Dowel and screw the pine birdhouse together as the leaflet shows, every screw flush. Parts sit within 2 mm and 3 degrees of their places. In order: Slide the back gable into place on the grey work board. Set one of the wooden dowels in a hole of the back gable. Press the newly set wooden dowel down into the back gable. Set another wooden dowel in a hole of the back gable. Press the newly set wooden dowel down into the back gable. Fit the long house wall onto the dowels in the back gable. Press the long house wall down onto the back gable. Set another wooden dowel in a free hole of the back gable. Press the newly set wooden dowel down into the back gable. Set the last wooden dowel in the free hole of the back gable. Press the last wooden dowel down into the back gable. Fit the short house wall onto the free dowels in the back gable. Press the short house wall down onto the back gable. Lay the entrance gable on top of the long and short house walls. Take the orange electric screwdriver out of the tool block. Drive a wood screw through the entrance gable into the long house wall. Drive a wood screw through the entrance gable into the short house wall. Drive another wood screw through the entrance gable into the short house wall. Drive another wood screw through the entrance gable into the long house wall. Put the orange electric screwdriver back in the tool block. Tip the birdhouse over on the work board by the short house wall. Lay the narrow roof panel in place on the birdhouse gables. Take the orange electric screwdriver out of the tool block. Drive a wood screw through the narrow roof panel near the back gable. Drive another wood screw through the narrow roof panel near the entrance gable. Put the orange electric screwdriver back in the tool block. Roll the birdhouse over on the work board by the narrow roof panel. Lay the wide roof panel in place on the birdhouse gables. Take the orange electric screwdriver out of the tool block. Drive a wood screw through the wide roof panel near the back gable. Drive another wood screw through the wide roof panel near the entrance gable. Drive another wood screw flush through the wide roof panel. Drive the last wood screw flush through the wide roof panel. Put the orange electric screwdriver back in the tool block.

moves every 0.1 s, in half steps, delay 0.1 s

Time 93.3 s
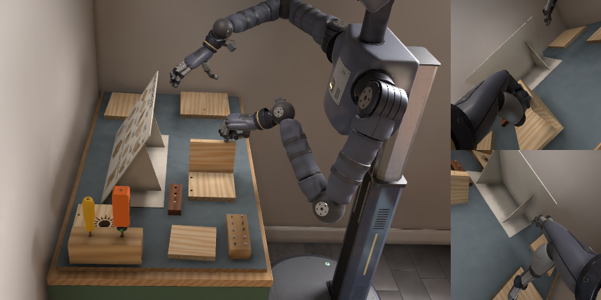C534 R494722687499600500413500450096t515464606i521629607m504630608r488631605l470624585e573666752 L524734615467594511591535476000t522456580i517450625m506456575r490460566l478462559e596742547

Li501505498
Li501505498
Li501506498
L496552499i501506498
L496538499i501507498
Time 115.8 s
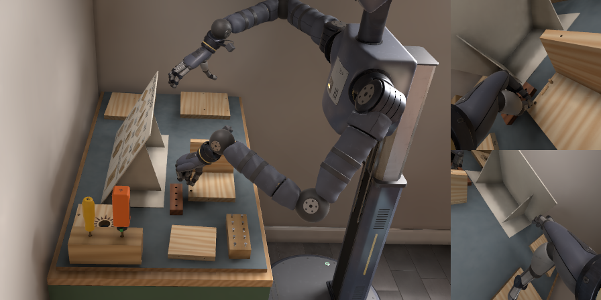C534 R493723687500600500413500450096t515464606i521629607m504630608r488631605l470624585e573666752 L496757587503600505594499466000t515460624i517449626m507457568r490459560l478460555e582731534

Lt500513502i499480503m500500502r500500501
Lt499535503i497459502m500500504r500500502l501500501
Lt500545500i499456499m499500505l500500502
Lt501537498i500461495m499500505r500500502l500500503
Lt501524495m500500502r500500502
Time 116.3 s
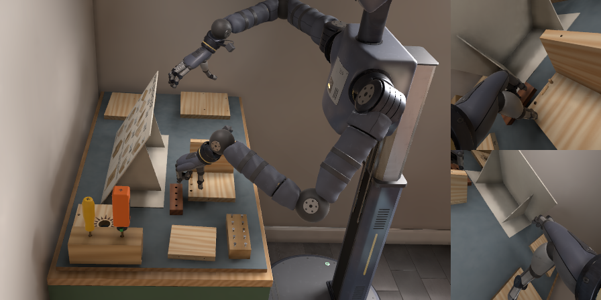C534 R493723687500600500413500450096t515464606i521629607m504630608r488631605l470624585e573666752 L496757587503600505594499466046t515496627i515411628m506457572r490459562l478460556e582731534

Lt500512497i500486496m500500501r500500502
Lr500500502l501500501
Lt500502500i500495499
Lt500497501i500501500r500501502l501501502
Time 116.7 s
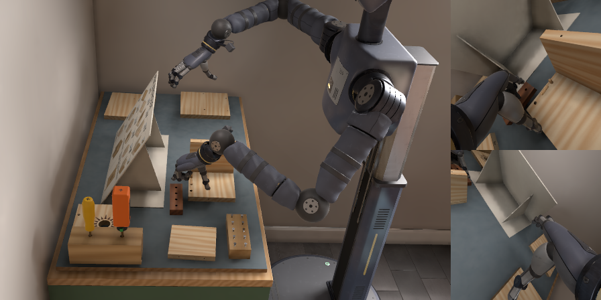C534 R493723687500600500413500450096t515464606i521629607m504630608r488631605l470624585e573666752 L496757587503600505594499466071t515513623i515396624m506457574r490459565l479460558e582731534

L500488500500498500500t500488501i500511501l500501501
L500472503500496500500t500487501i500515500
L502478511499484502500t500488500i500514495
L505502521498468503500t500491497i500513487
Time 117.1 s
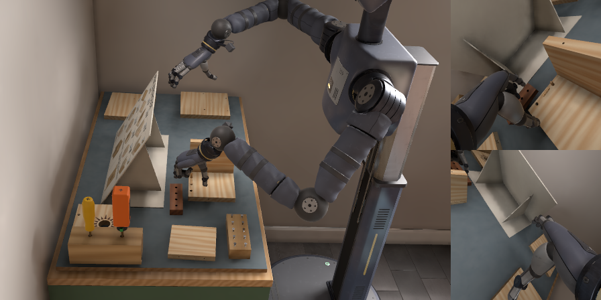C534 R493723687500600500413500450096t515464606i521629607m504630608r488631605l470624585e573666752 L496754587502600505595499469053t515501624i515408625m506457574r490460566l479461560e581730534

L507520527495460504500t500489491i500512484
L506524529495458504500t501487483i501511488
L504522525495462504500i501510494
L503516520496470502500t501490490i502510498
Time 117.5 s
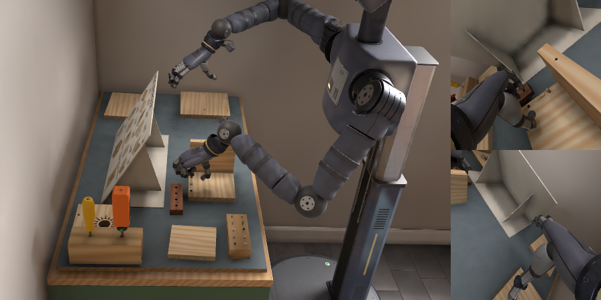C534 R493723687500600500413500450096t515464606i521629607m504630608r488631605l470624585e573666752 L497758593499600502600501498031t516486613i516424608m506457574r490460566l478461560e582735543

L503510512499482502500t500490497i501511500
L500504503499494502500t501489499i501505500
Lt501491499i500504500
Lt500498500
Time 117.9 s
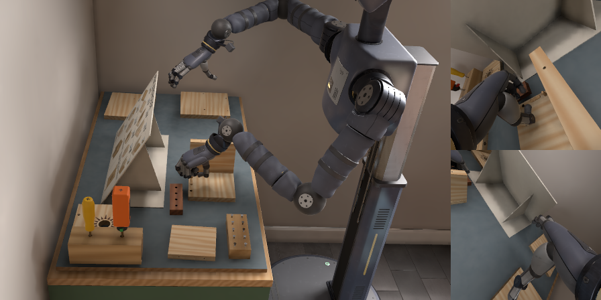C534 R493723687500600500413500450096t515464606i521629607m504630608r488631605l470624585e573666752 L497759595497600500600503510014t517475607i517434608m506457574r490460566l478461560e583737549

L500500500t500503499i501505498m500500499r500500499l500500499
Lt500499500i500501500m500500501r499500500l501500500
Lr500500501
Lr500500501
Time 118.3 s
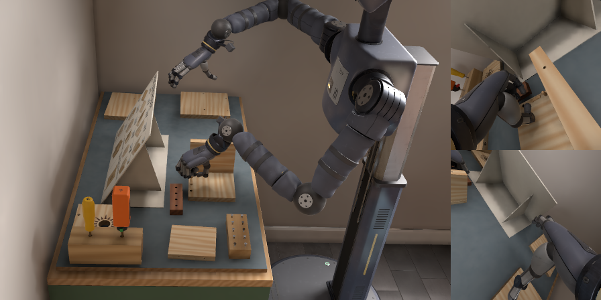C534 R493723687500600500413500450096t515464606i521629607m504630608r488631605l470624585e573666752 L497759595497600500600503509011t517473606i518436607m506457574r490460566l479461559e583737549

Lt500500499i500501500
Lt500498499i500504499m500500498r500500498l500499499
Lt500499500i500501500m500499500r500500499l500499500
Lt500497500i500502499m500500499r500500499l500500499
L500506500t500500501i499498501m500500501r500500501l500500501
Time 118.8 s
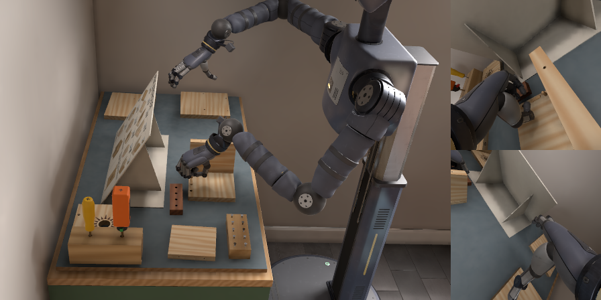C534 R493723687500600500413500450096t515464606i521629607m504630608r488631605l470624585e573666752 L497759595497600500600503509008t517470606i518438607m506457573r490460565l479461559e583737549

L500518500499502502500i500498500m500500501
L499526502499504502500
L500526500499504502500
L500524500500504503500
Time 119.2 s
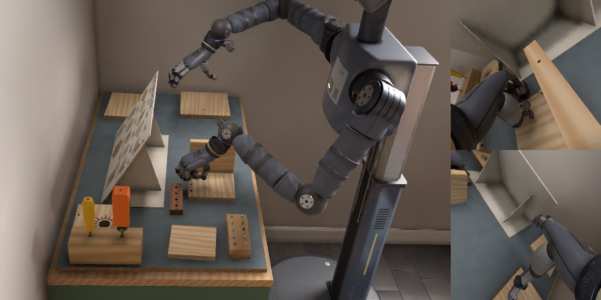C534 R493723687500600500413500450096t515464606i521629607m504630608r488631605l470624585e573666752 L497763595497600499600503508008t517470606i518436608m506457574r490460566l479461560e584737549

L500520500
L500512500500500500500
hold
hold
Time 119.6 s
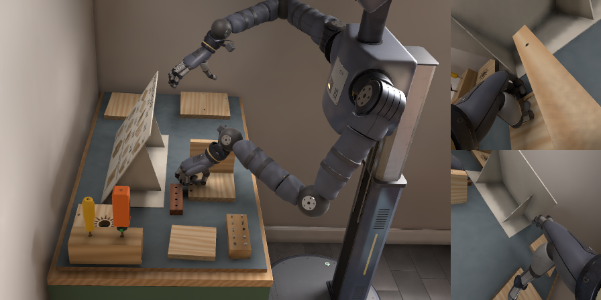C534 R493723687500600500413500450096t515464606i521629607m504630608r488631605l470624585e573666752 L497767595496600499600504506009t517470606i518436608m506457574r490460566l479461560e585738548

hold
hold
hold
hold
hold
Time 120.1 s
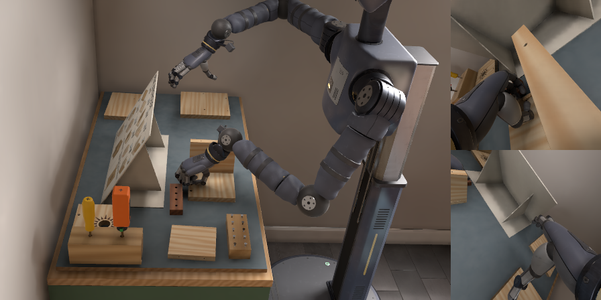C534 R493723687500600500413500450096t515464606i521629607m504630608r488631605l470624585e573666752 L497767595496600499600504506009t517470606i518436608m506457574r490460566l479461560e585738548

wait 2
L500502500
L500504500
L500506500
hold
L501506498
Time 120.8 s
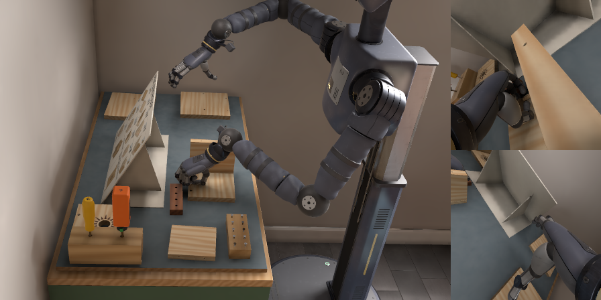C534 R493723687500600500413500450096t515464606i521629607m504630608r488631605l470624585e573666752 L497767595495600500600505506008t517470606i518436608m506457574r490460566l479461560e586738548

hold
hold
Lt500496501i500505500
hold
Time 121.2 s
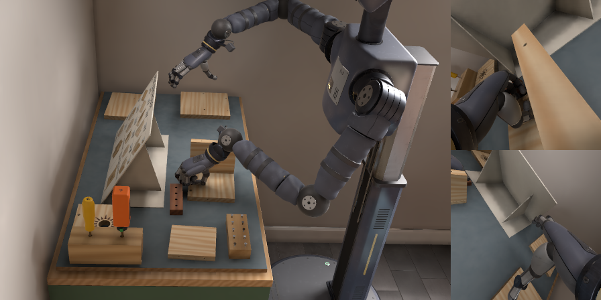C534 R493723687500600500413500450096t515464606i521629607m504630608r488631605l470624585e573666752 L497767595496600500600504506008t517470606i518436608m506457574r490460566l479461560e586738548

hold
Li500505500
Lt500498500i500499500
L501504498i500499500
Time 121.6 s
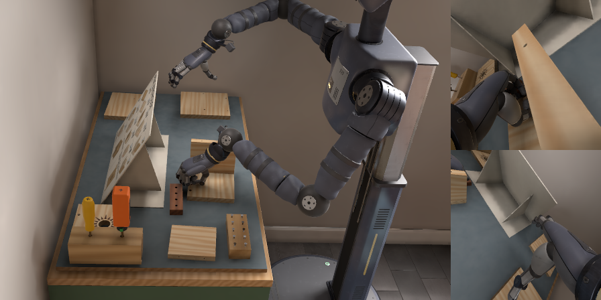C534 R493723687500600500413500450096t515464606i521629607m504630608r488631605l470624585e573666752 L496767595495600500600505506002t517465606i518440608m506457574r490460566l479461560e586738548

Lt500498500i500499500
Lt500498501
hold
Lt501498501
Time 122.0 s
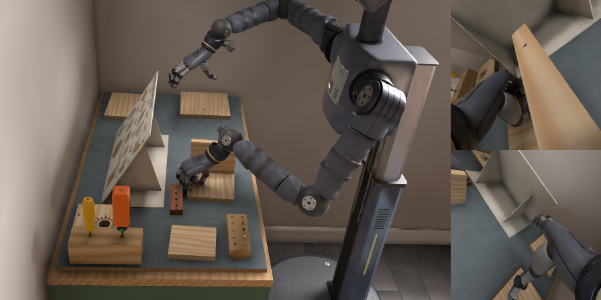C534 R493723687500600500413500450096t515464606i521629607m504630608r488631605l470624585e573666752 L497767595495600500600505506001t517463606i518439608m506457574r490460566l479461560e586738548

hold
Lt500498500
hold
hold
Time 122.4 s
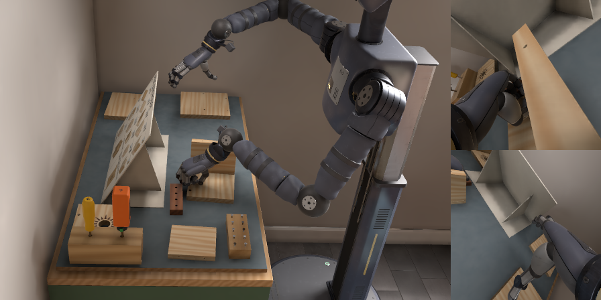C534 R493723687500600500413500450096t515464606i521629607m504630608r488631605l470624585e573666752 L497767595495600500600505506000t517461606i518439608m506457574r490460566l479461560e586738548

Lt500504500
Lt500502500i500503499m500500499r500500499l500500499
L501504498t501500499i501504498m500500497r500500497l500500497
hold
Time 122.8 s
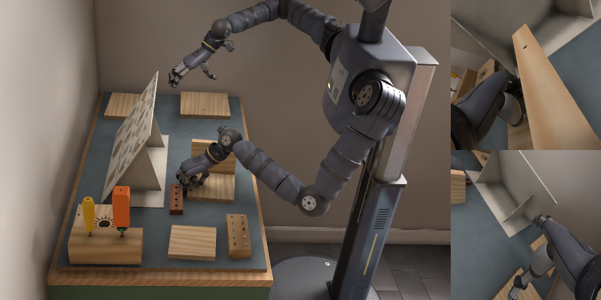C534 R493723687500600500413500450096t515464606i521629607m504630608r488631605l470624585e573666752 L497768595495600500600505506000t517462605i518440608m506457574r490460566l478461559e586738548

L500504500m500500497r500500497
Lm500500497r500500497l501499498
Lm500500497l501499498
Lt500499500m500500497r500499498l501499498
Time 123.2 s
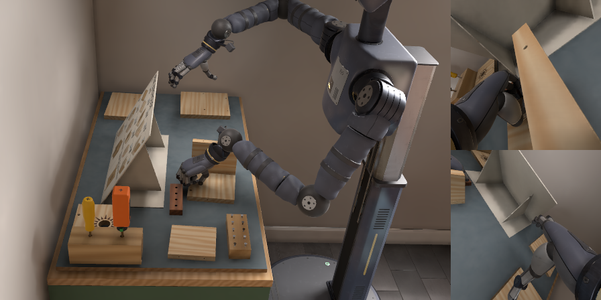C534 R493723687500600500413500450096t515464606i521629607m504630608r488631605l470624585e573666752 L497768595496600499600504506000t518461605i519442606m506456570r490460562l479460556e586738548

Lm500500497r500499498l500500498
Li500502500
hold
Lt500499500r500499499
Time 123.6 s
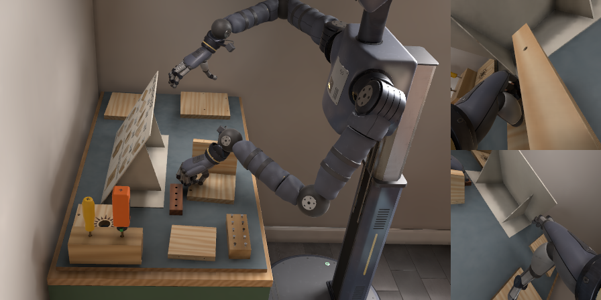C534 R493723687500600500413500450096t515464606i521629607m504630608r488631605l470624585e573666752 L497768595496600500600504506000t518461605i519442607m506456567r490459560l479460554e586738548

L501500498t500498500
L501492498
L500482500i500502499
L500476500t500498499i500503499m500499500
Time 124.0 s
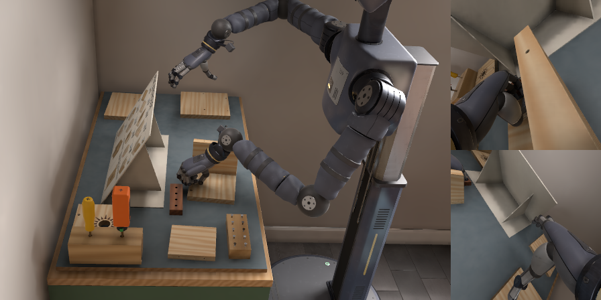C534 R493723687500600500413500450096t515464606i521629607m504630608r488631605l470624585e573666752 L497767595496600499600504506000t518461605i519442607m506456567r490458559l479460554e586738548

L500476500t500497499i500504499m500499499r500500499l500499499
L500476500t501496498i501504498m500499498r499499498
L500476500m500499498l500499498
L500478500t501495498i501505498m500500498r500499498
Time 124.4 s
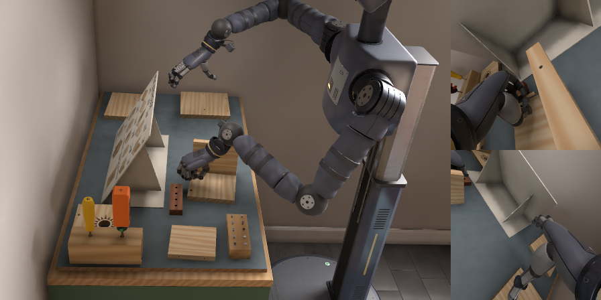C534 R493723687500600500413500450096t515464606i521629607m504630608r488631605l470624585e573666752 L497761595496600499600504506000t518461605i519443607m506455565r490458558l478459553e584738548

L500480500m500500498
Ll500500499
hold
hold
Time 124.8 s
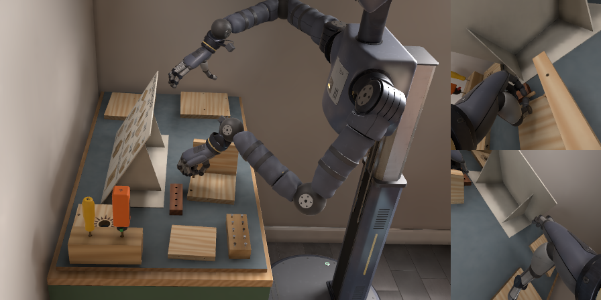C534 R493723687500600500413500450096t515464606i521629607m504630608r488631605l470624585e573666752 L497758595496600499600504506000t518461606i519443608m506455563r490457556l478459551e583737548

Rt500500501
Rt500503504i499496505m500489504r500496502
Rt501510510i496488511m500457506r499468510l501489510
Rt502517513i495480514m501425486r500426497l504454521
Rt500520513i496480512m502428467r502419470l508423501
Rt500515508m501456461r503443453l508428465
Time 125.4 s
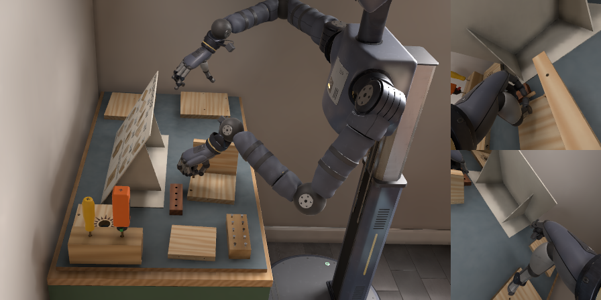C534 R493723687500600500413500450096t516475617i517615619m506572608r487578612l472597605e573666752 L497758595496600499600504506000t518461606i519443608m506455563r490457556l478459551e583737548

Rt499509504i498494503m501485476l504459457
hold
Rm500499497l501500491
Rr500500498l501500495
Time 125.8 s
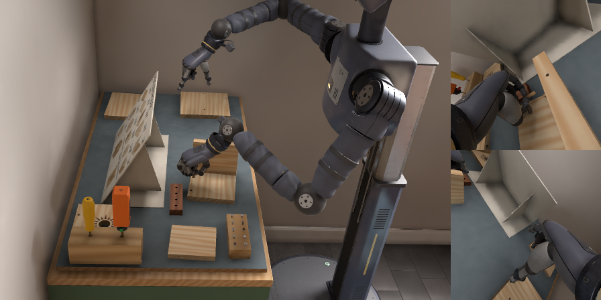C534 R493723687500600500413500450072t516488623i515606623m506544576r490540568l478539564e573666752 L497758595496600499600504506000t518461606i519443608m506455563r490457556l478459551e583737548

R501500496500498500500t499511502i500494502 L503498500504500501500
R505500484500494500500t499517502i500488502 L508494496515498503500
R509500470500490500500 L515490493525496506500
R512498459500488500500t500511500i500488500 L519490491531494508500
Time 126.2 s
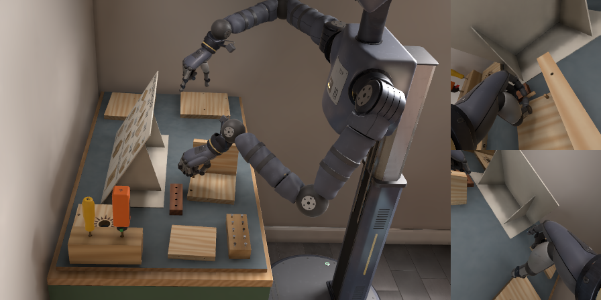C534 R493723685500600500415500448055t515500625i515597626m506544574r490540566l479539560e573666751 L498757595494600507600505508000t518461606i519443608m506455563r490457556l478459551e585738547

R514498453500486500500t500509499i500490499e482492487 L520490490534494507500
R517500446500482500500t500510500i500490500 L521490491534494507500
R518500441500480500500t500512500i500488500 L520490492534494507500
R519500437500478500500t500511500i500487500 L520490492534494507500
